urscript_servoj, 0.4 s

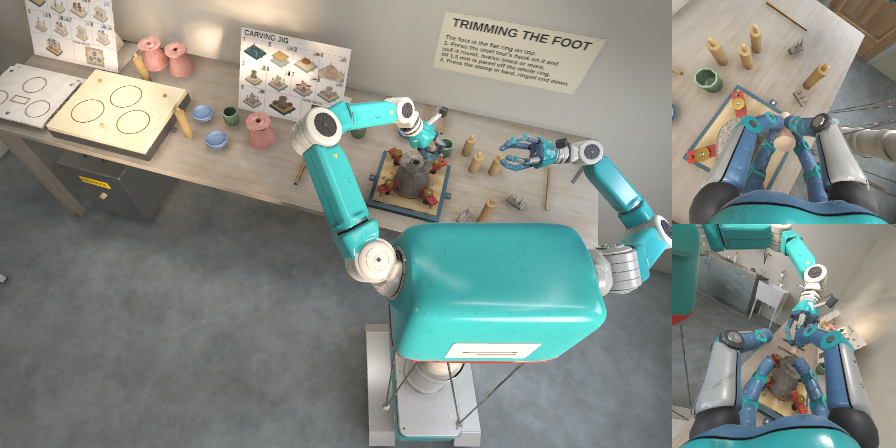R joints 35 54 -19 117 135 -48 57, 403 -119 331, 0 100 0, 93 0 -37, 38, tips 0 -26 123, 25 0 123, 0 26 123, -26 0 124. L joints 116 54 -110 99 -27 38 -85, 475 51 255, 0 -64 -77, -47 -68 57, 6, tips 0 9 121, 8 0 121, 0 -11 123, -12 0 122. Torso joints 393. Base. Camera -386 348 1256, 52 0 -86, 0 -100 0
servoj([0.6170, 0.9481, -0.3379, 2.0338, 2.3595, -0.8378, 0.9904]) # right
rq_move(178) # right
set_thumb([0.000, -0.026, 0.123]) # right
set_index([0.025, 0.000, 0.123]) # right
set_middle([0.000, 0.026, 0.123]) # right
set_ring([-0.026, 0.000, 0.124]) # right
servoj([2.0222, 0.9355, -1.9227, 1.7221, -0.4725, 0.6645, -1.4812]) # left
rq_move(242) # left
set_thumb([0.000, 0.009, 0.121]) # left
set_index([0.008, 0.000, 0.121]) # left
set_middle([0.000, -0.011, 0.123]) # left
set_ring([-0.012, 0.000, 0.122]) # left
set_torso([0.393])
set_base([0.000, 0.000, 0.0000])

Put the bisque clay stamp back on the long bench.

servoj([0.7200, 0.8831, -0.4646, 2.0568, 2.2419, -0.7183, 1.0540]) # right
rq_move(177) # right
set_thumb([0.000, -0.025, 0.124]) # right
set_middle([0.000, 0.025, 0.124]) # right
set_ring([-0.025, 0.000, 0.124]) # right
servoj([1.4915, 1.1778, -1.4146, 1.9738, -0.1578, 0.4703, -1.8888]) # left
rq_move(255) # left
set_thumb([0.000, -0.009, 0.109]) # left
set_index([-0.019, 0.000, 0.100]) # left
set_middle([0.000, 0.020, 0.099]) # left
set_ring([0.018, 0.000, 0.100]) # left
